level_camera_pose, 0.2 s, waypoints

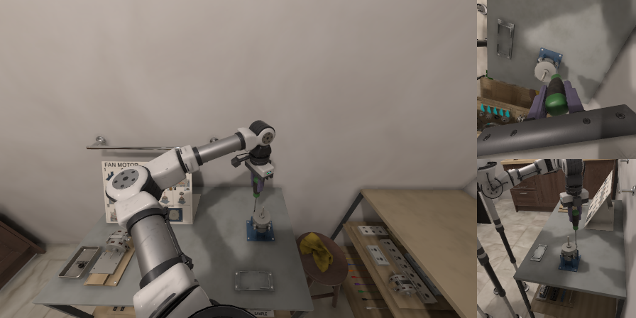R 71 444 440, 0 100 0, -50 1 86, 29. Base. Camera 707, 0 58 81, 100 0 0
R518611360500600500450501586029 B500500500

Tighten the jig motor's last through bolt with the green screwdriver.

R518611360500600499501501600000
